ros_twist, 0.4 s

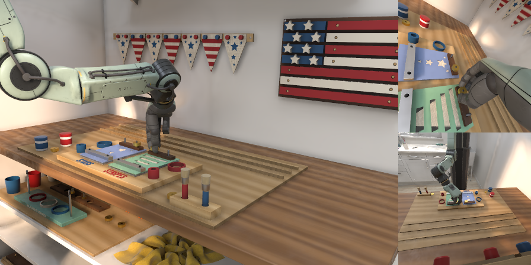R 563 192 66, 0 2 -100, 30 95 2, 17, tips 19 37 148, 31 73 150, 8 75 150, -13 50 68. Base. Camera 192 -825 380, 45 86 -24, 89 -46 2

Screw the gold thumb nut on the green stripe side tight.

twist: {linear: {x: -0.001, y: 0.000, z: -0.002}, angular: {x: 0.02, y: 0.00, z: -1.20}}
gripper: {position: 0.002}
thumb: {thumb_x: 0.000, thumb_y: 0.000, thumb_z: 0.000}
index: {index_x: 0.000, index_y: 0.000, index_z: 0.000}
middle: {middle_x: 0.000, middle_y: 0.000, middle_z: 0.000}
ring: {ring_x: 0.000, ring_y: 0.001, ring_z: -0.002}
cmd_vel: {linear: {x: 0.000, y: 0.000}, angular: {z: 0.000}}
